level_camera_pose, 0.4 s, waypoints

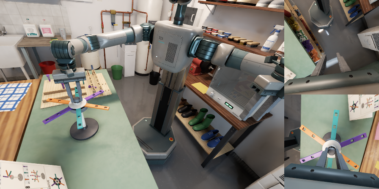R -301 462 524, 1 100 0, -92 0 -38, 30. L 446 323 339, 1 100 0, 100 -1 5, 44. Base. Camera 1595, 6 60 79, 100 -10 0
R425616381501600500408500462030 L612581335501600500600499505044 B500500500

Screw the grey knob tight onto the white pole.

R425616381501600500408501462044
